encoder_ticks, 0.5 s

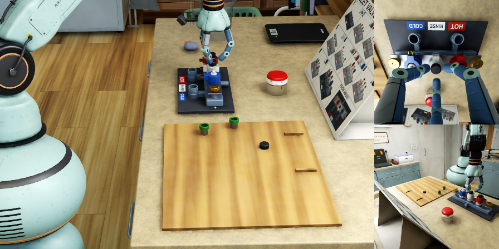R joints 53 44 70 7 62 -27, 366 -496 974, 1 -1 -100, 88 -48 1, 30, tips 0 -24 146, 20 11 146, -20 11 146. Torso joints 287. Base. Camera -1283 -414 1697, 87 0 -50, -1 -100 -2
2652,2547,2842,2124,2750,1739,30,0,-24,146,20,11,146,-20,11,146,287,0,0,2048

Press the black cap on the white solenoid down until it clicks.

2653,2541,2842,2124,2756,1739,24,0,-20,146,17,9,146,-17,10,146,287,0,0,2048
